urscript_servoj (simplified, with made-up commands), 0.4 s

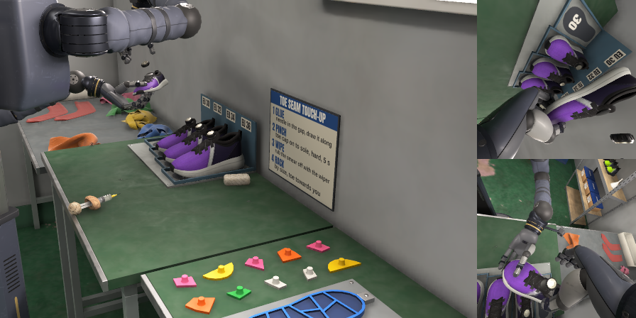R joints 89 17 -73 75 97 -94 -45, 546 -36 1211, 9 -33 -94, -24 91 -34, 81, tips 15 -1 124, 21 95 126, 4 95 126, -12 95 122, -28 96 107. L joints 16 16 -40 112 -129 42 -21, 490 -93 1113, 44 -82 36, -10 36 93, 17, tips 16 -32 123, 22 -65 125, 4 -63 125, -12 -60 121, -28 -62 109. Torso joints 845. Base. Camera -953 -1095 1504, 85 40 -34, 42 -91 0
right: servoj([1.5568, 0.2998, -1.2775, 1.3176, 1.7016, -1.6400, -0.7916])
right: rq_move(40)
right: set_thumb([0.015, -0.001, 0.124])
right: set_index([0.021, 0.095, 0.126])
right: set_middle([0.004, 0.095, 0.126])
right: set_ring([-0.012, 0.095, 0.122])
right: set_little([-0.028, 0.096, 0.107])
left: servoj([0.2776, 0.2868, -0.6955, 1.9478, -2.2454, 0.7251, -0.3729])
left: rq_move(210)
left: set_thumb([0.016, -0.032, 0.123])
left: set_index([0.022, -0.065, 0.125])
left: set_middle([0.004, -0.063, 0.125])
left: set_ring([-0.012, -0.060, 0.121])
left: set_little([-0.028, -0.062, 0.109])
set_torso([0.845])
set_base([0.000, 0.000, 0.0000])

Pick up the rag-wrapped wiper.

right: servoj([1.5547, 0.3086, -1.2758, 1.3247, 1.7027, -1.6389, -0.7932])
right: rq_move(39)
right: set_thumb([0.015, -0.002, 0.124])
right: set_middle([0.004, 0.096, 0.125])
left: servoj([0.2787, 0.2803, -0.6985, 1.9465, -2.2567, 0.7279, -0.3700])
left: rq_move(249)
left: set_thumb([0.013, -0.057, 0.113])
left: set_index([0.021, -0.047, 0.118])
left: set_middle([0.005, -0.051, 0.119])
left: set_ring([-0.012, -0.058, 0.120])
left: set_little([-0.028, -0.063, 0.109])
set_base([0.000, 0.000, -0.0464])
